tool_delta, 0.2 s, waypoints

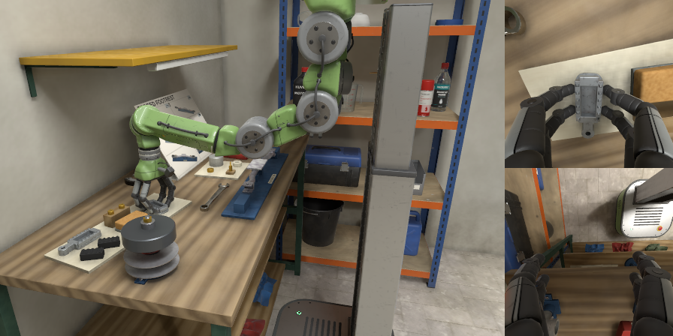R 287 422 1618, 0 100 0, -25 0 -97, 126, tips 18 -74 147, 18 74 147, -18 74 147, -18 -74 147. L -293 482 997, 0 100 0, -62 0 -78, 38, tips 18 27 146, 18 -28 146, -18 -28 146, -18 27 146. Base. Camera 505, 0 35 94, 100 1 0

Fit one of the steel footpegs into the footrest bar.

R501500500500500500500i500500500m500500500 L500500500500500499480t500471488i500541481m500541482r500460481 B500500500
